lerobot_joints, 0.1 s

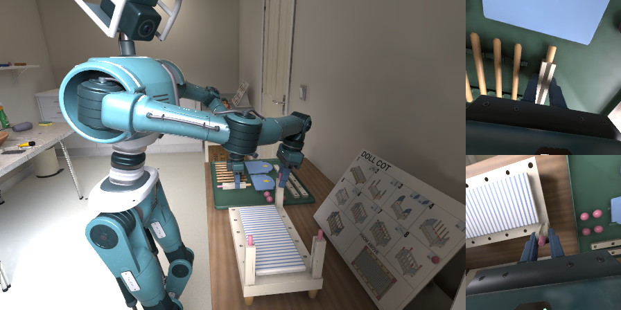R joints 78 1 -89 58 -92 93 -132, 487 14 952, -22 -4 -98, -15 99 -1, 21. L joints 60 61 -102 113 -122 63 -108, 331 269 810, 0 1 -100, 16 -99 -1, 22. Torso joints 478. Base. Camera 360 -794 1352, -4 94 -35, 100 4 0
{"right_j1.pos": 77.8, "right_j2.pos": 1.5, "right_j3.pos": -88.7, "right_j4.pos": 58.1, "right_j5.pos": -91.7, "right_j6.pos": 93.3, "right_j7.pos": -132.0, "right_grip.pos": 19, "left_j1.pos": 60.3, "left_j2.pos": 60.8, "left_j3.pos": -102.4, "left_j4.pos": 113.4, "left_j5.pos": -121.9, "left_j6.pos": 62.8, "left_j7.pos": -108.4, "left_grip.pos": 20, "t1.pos": 477.8, "forward.pos": 0.0, "left.pos": 0.0, "turn_left.pos": 0.0}

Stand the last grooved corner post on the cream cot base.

{"right_j1.pos": 77.7, "right_j2.pos": 1.6, "right_j3.pos": -88.8, "right_j4.pos": 58.2, "right_j5.pos": -91.7, "right_j6.pos": 93.1, "right_j7.pos": -131.9, "right_grip.pos": 0, "left_j1.pos": 60.3, "left_j2.pos": 60.8, "left_j3.pos": -102.4, "left_j4.pos": 113.4, "left_j5.pos": -121.9, "left_j6.pos": 62.8, "left_j7.pos": -108.4, "left_grip.pos": 0, "t1.pos": 477.7, "forward.pos": 0.0, "left.pos": 0.0, "turn_left.pos": 0.0}
